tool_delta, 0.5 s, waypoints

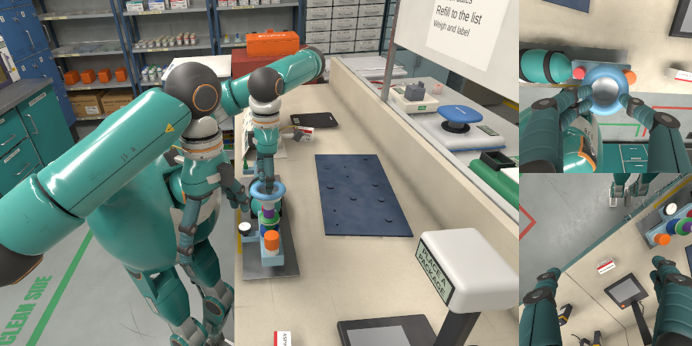R -91 368 408, 0 100 0, 51 0 86, 126, tips 0 -75 146, 12 74 147, -12 74 147. L 0 444 648, -1 100 -5, 9 -5 -100, 37, tips 0 28 145, 12 -26 146, -12 -26 146. Base. Camera 694, -2 54 84, 100 5 0

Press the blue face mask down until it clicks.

R500500500 L500501516501500500504t500501500i500497502m500496501
